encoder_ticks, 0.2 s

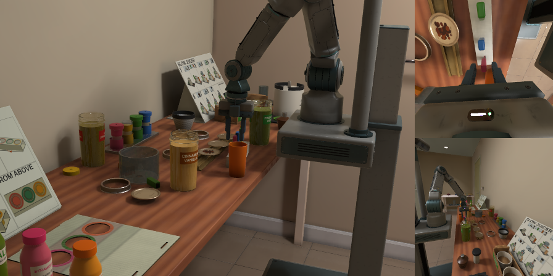R joints -89 35 -58 139 59 35 67, 313 205 106, 0 0 -100, -99 -11 0, 36. Torso joints 556. Base. Camera -125 1772 569, 31 -91 -28, -94 -33 3
1035,2449,1392,3634,2716,2443,2808,36,556,0,0,2048

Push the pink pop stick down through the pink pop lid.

1072,2465,1438,3637,2763,2420,2766,36,556,0,0,2048
